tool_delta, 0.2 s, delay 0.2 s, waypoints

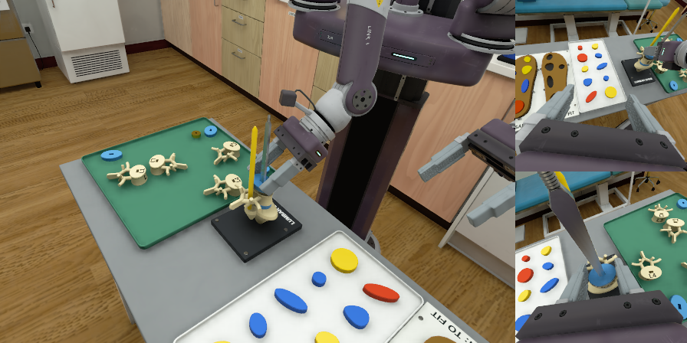R 33 395 467, -69 65 -31, -41 0 91, 49. L 314 316 360, -72 66 -24, -27 5 96, 94. Base. Camera 532, 4 63 77, 100 -6 0

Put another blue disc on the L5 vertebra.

R496500503500500500497 L500500500500500500500 B500500500
